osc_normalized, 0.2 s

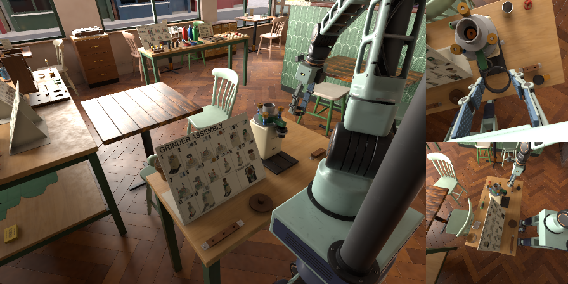R 390 -296 295, 17 -1 -99, 0 -100 1, 59. Base. Camera -136 486 734, 68 -46 -57, -58 -82 -3

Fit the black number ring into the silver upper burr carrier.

[0.232, 0.071, 0.127, 0.000, 0.000, 0.000, 0.29, 0.000, 0.000, 0.000]
